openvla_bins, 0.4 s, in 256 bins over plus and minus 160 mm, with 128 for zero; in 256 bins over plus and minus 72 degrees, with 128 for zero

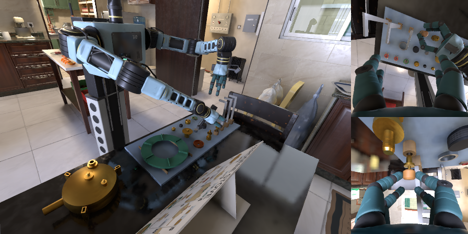R 240 23 864, 68 32 66, -49 -47 74, 22, tips 19 -19 130, 19 19 131, -19 19 130, -19 -19 130. L 224 -150 855, -6 86 51, -47 43 -77, 112, tips 19 66 131, 19 -66 131, -19 -66 131, -19 66 131. Base. Camera 1302, 5 -86 -51

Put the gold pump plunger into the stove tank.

128 128 128 128 128 128 56 128 123 130 128 134 131 128 127 131 128 129 131 128 128 128 128 128 128 255 128 128 128 128 128 128 128 128 128 128 128 128 128 128 128
